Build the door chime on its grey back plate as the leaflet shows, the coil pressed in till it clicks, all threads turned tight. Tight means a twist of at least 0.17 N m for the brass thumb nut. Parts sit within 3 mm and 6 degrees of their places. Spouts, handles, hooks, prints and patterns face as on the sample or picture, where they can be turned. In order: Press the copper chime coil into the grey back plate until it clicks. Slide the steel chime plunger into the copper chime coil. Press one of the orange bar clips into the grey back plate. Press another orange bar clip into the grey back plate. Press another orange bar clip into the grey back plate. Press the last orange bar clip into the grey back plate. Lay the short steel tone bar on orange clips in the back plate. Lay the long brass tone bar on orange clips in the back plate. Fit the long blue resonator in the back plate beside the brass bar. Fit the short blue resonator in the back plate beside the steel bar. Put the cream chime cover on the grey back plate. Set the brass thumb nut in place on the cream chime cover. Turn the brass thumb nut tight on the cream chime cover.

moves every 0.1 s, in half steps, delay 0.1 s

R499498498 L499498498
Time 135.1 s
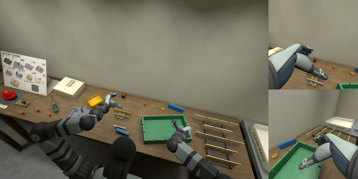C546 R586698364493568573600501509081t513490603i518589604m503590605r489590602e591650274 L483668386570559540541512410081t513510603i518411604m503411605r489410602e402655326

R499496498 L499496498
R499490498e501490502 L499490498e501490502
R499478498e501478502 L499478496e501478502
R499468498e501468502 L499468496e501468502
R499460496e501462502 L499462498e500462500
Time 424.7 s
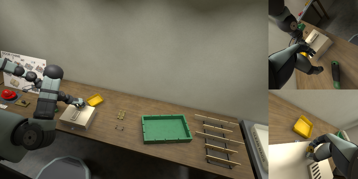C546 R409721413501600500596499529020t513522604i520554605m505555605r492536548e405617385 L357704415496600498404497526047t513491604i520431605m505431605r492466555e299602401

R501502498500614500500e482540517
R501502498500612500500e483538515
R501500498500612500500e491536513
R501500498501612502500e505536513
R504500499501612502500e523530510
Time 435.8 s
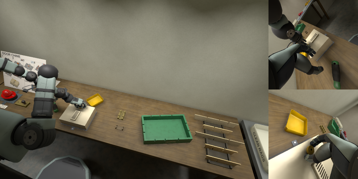C546 R409721413500600500596500529037t513515604i520564605m505565605r492534555e400614383 L357705415496600498404497526047t513491604i520431605m505431605r492466555e299602401

R499498498502394501500
R502498499502402501500
R501500498500410500500e567478478
R501498498502418499500e557476475
R499496498502426499500
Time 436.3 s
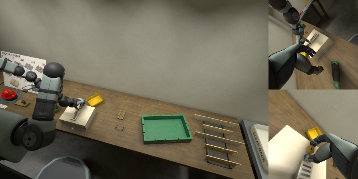C546 R409722412500600499543500590037t513515604i520564605m505564605r492534555e413609379 L357705415496600498404497526047t513491604i520431605m505431605r492466555e299602401

R498496501502428501500
R500498500501426502500
R502498499500424500500
R501498498502418499500
R498498499502406499500
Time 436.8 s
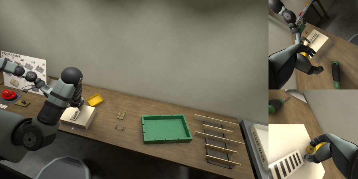C546 R409722412500600500477500597037t513515604i520564605m505564605r492534555e437609370 L357704415496600498404497526047t513491604i520431605m505431605r492466555e299602401

R498498499500394500500
R499498498500388500500
R499500498500386500500
R498500499500386500500
R497500497500386500500
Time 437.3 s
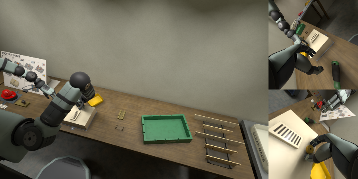C546 R410722413501600500404501528037t513515604i520564605m505564605r492534555e440616373 L357704415496600498404497526047t513491604i520431605m505431605r492466555e299602401

R498500494500386500500
R498500494500388500500
R499498496500388500500
R497500497500390500500t500501500i500498500m500498500
R497500497500408500500t500505500i500495500m500495500
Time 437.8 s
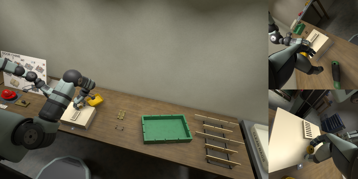C546 R410721413500600501421501439037t513515604i520564605m505564605r492534555e426622383 L357705415496600498404497526047t513491604i520431605m505431605r492466555e299602401

R499500496500432500500i500494500m500495500
R501498496500462500500i500494500m500495500
Rt500504500i500495500m500495500
Rm500496500
Rt500504500
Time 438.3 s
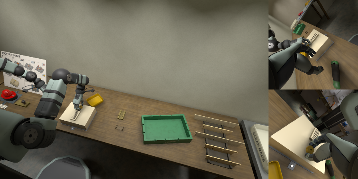C546 R409721413500600500463500407026t513519604i520557606m505558605r492534555e412625388 L357704415496600498404497526047t513491604i520431605m505431605r492466555e299602401

Rt500506499i499496499m500496499
Rt502520494i498489497m500490496r500500498
Rt503531487i498483494m499484493
Rt503526490i498486495m499486494r500500497
Rt502520494i498489497m499489496
Rt501513496i498493498m500492497r500500498
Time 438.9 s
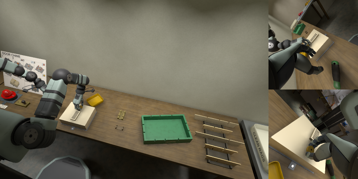C546 R410721413500600500462501408019t513523604i521554605m505555605r492534553e412625388 L357705415496600498404497526047t513491604i520431605m505431605r492466555e299602401

Rt500509498i499494499m501494498r500500498
Rt500507499i500495499m501495499r500500498
Rt500505499i500496499m501496499r500500498
R500500500500512500500t499503499i499497499m500497499r500501498
R500500500500536500500i499498499r500501499
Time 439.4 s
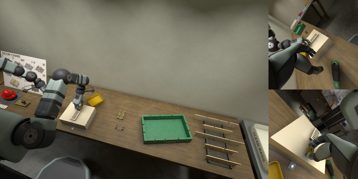C546 R409721412500600500461501408021t513521605i521554606m506556606r492534550e412625388 L357704415496600498404497526047t513491604i520431605m505431605r492466555e299602401

R499500498500564500500m500497499r500501501
R501498498500590500500t500505499i499497499m500496499
R502498499500606500500t501509498i499495499m500494498r500500501
R500498500500610500500t502513497i499493498m499492497r500500499
R500496500500610500500t502514497i499492498m499490497r500500498
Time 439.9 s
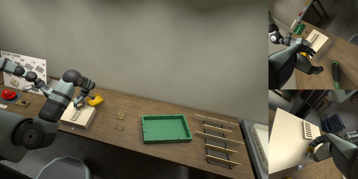C546 R409722412500600500410500457021t512522604i520555605m506557606r492535550e428622382 L357704415496600498404497526047t513491604i520431605m505431605r492466555e299602401

R500496500500610500500e565474450
R500498500500610500500t502512497m500491497r500501498
R500496500500612500500t502509497i499494498m500493497
R500496500500610500500t503506499i499496499m500495498
R501498502499610498500t504504499i499497499
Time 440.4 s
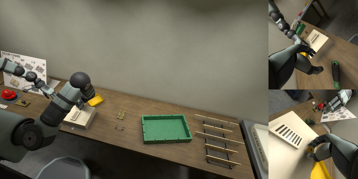C546 R409722412500600500421500561020t510522604i521553605m506557606r492536547e444613368 L357704415496600498404497526047t513491604i520431605m505431605r492466555e299602401

R502498501499604498500t506503500i499498500m499496499r500500501
R502498499501596498500t506503500i499499500r500499502
R504500501501588498500e448484524
R507500502499580498500t501501500i499501500r500499502
R506502498500574500500r500499502
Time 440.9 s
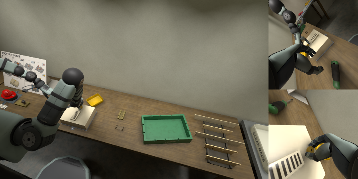C546 R408722412500600500486500599020t514522605i521553605m505557606r492535549e437609370 L357704415497600498404497526047t513491604i520431605m505431605r492466555e299602401

R505502497499572498500t500501500m500497499r500499503
R505502495499576498500e404510536
R501502496499582498500r500500502e434528534
R505502497499588498500
R507502496498600499500
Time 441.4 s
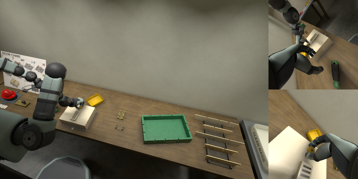C546 R408721413500600501553500585021t513522605i520553605m505558606r492534552e414610379 L357705415497600498404497526047t513491604i520431605m505431605r492466555e299602401

R505502495498608499500
R503500495500610500500e464538522
R504502493500610500500t500502499
R503502495500610500500
R503500495498606501500t501501500m500498500
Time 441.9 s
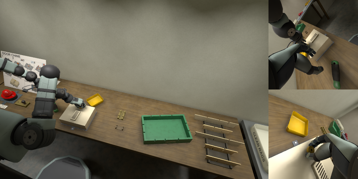C546 R409721413501600501600499504022t512521605i520554605m505557606r492534553e401617385 L357705415496600498404497526047t513491604i520431605m505431605r492466555e299602401

R500500494498586501500t501500500m500499500
R501500496498562501500i500501500m500501500
R498500494498532501500t501499500
Rt500499500i500502500m500502500
R499500496t500498500m500502500
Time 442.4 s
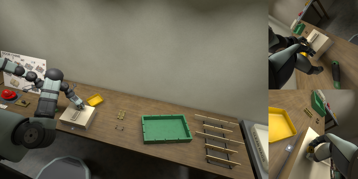C546 R409721413501600500586499448024t512520605i520555606m506558606r492534553e401626388 L357705415496600498404497526047t513491604i520431605m505431605r492466555e299602401

Rt500496500i500504500m500504500
Rt500497500i500504500m500504500
Ri500504500m500504500
Ri500501500m500504500
hold
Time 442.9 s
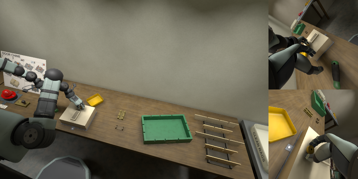C546 R409722413500600500586499449032t512517605i521560606m506562606r492534553e401626388 L357704415496600498404497526047t513491604i520431605m505431605r492466555e299602401

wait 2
Rt501503500i499497500m500497500r500500503
R501498498t501506500i499494500m500493500
Rm500492500
Rt500505500i500495500
Rt500502500i500499499m500494499
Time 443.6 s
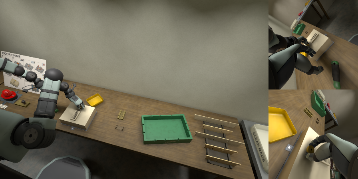C546 R409721413500600500586500449024t513521605i520556606m506559606r492534556e401626388 L357705415496600498404497526047t513491604i520431605m505431605r492466555e299602401

R501498498502504499500t501513496i499492497m499493497r500500499
R501500498502512499500t503526490i498486495m499487494r500500497
R501500498500522500500t503530487i498484494m499486493e492506502
R501498498500532500500t503528488i498485495
R501498498500538500500t504529488i498485495r500500498
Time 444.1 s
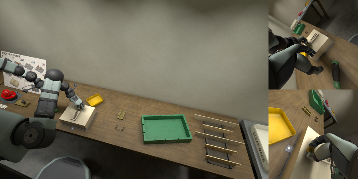C546 R409722413500600500581500442019t512523604i520553605m505556605r492534553e401626388 L357704415496600498404497526047t513491604i520431605m505431605r492466555e299602401

R501498496500540500500i497484495m500485494r500500498e499514504
R501498496500540500500t508531486i497484494m500483493r500500498
R500498494500540500500t510531486r500500498
R500498494500540500500t511528489i497487495m498485494r500500498e507514504
R500498494500542500500t513524491i497490496m498487495r500500498
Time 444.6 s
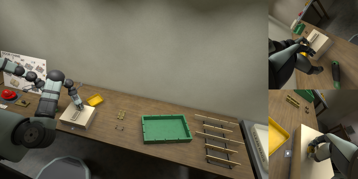C546 R410722413501600500556500417017t506524604i521551605m507557605r492534551e402630390 L357705415496600498404497526047t513491604i520431605m505431605r492466555e299602401

R498498494501540502500t515520493i497492497m498489495r500501498
R498498494501526502500t515517495i497494498m499490496r500501498
Rt514515496i498495499m498491497
Rm498489496r500501499
Rt513517495i498494498
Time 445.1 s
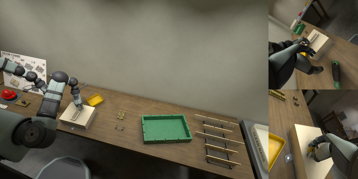C546 R410722413500600501533500405018t508524604i520551605m506557605r492535548e405632390 L358705415496600498404497526047t513491604i520431605m505431605r492466555e299602401

hold
Rt512518494
Rt512521492i498492497m499488495
Rt512522492m499487495
Rt512524490i498491496m499486494
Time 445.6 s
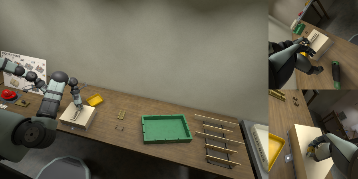C546 R410722413501600501533500405018t511524604i520551605m506557605r492536547e405632390 L357705415496600498404497526047t513491604i520431605m505431605r492466555e299602401

Rt512525490i497490496m499485494
hold
hold
Rt506513496i499495498m499492497
Rt500501500i501500500m499500500
Rt500499500m500501500
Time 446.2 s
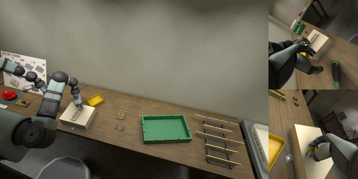C546 R410722413501600501533500406018t511524604i520551605m506557605r492536547e405632390 L357705415496600498404497526047t513491604i520431605m505431605r492466555e299602401

Ri500501500m500501500
Rt502500500m500501500
Rt502500500i499502500m500501500
Rt502496500i499506500m500505500
Rt502495500i500509500m500504500r500499504
Rt501497500i499510500m499502500r500498505
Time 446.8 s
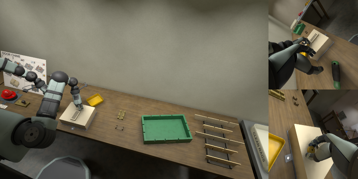C546 R410722413500600500532500405026t512520604i521555605m506562606r492536547e405632390 L357705415496600498404497526047t513491604i520431605m505431605r492466555e299602401

Ri499505500r500498506
Ri499501500m499498499r500499504
Rr500500503
Rr500500502
Rm500499500
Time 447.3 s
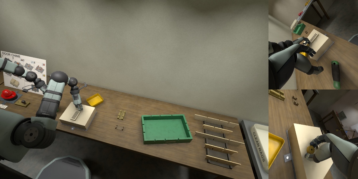C546 R410722413500600500532500405031t512518604i520561605m505561605r492534555e405632390 L357705415496600498404497526047t513491604i520431605m505431605r492466555e299602401

Rt500503500i500498500m500497500
Rt500504500i500496500m500496500
Rt500504500m500496500
Rt500504500i500496500m500496500
Rt500504500i500496500m500501500
Rt500499500
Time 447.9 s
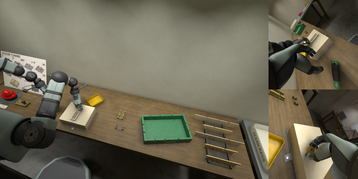C546 R409721413500600500532500405023t513521604i520557605m505558605r492534555e405632390 L357704415496600498404497526047t513491604i520431605m505431605r492466555e299602401

Rt500500499m500499500
Rt501516495i499494498m500491497r500500499
Rt503528490i498488496m500485495r500500497
Rt503526491m500487495
Rt503528489i499487496m499486495
R501498496500502500500t503528488m499485494r500500498
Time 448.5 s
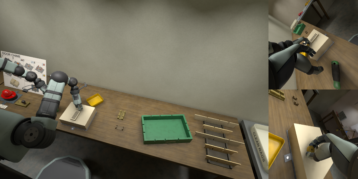C546 R410722413500600500532500405019t513524604i519555605m505557605r492534553e405632390 L357705415496600498404497526047t513491604i520431605m505431605r492466555e299602401

Rt503529487i498487495r500500498
Ri498487495r500500498
R501498496500506500500
R501498496500516500500t504529487r500500498
R501498496500526500500e508504500
